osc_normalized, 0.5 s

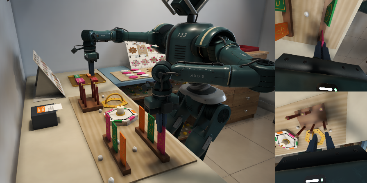R 493 -276 972, -1 0 -100, -1 -100 0, 25. L 398 352 906, -1 1 -100, -100 1 1, 3. Base. Camera 754 944 1294, -39 -86 -34, -91 41 -1

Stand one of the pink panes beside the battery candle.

[0.000, 0.000, 0.000, 0.000, 0.000, 0.000, 0.54, 0.006, -0.013, 0.556, 0.000, 0.000, 0.000, 1.00, 0.000, 0.000, 0.000]
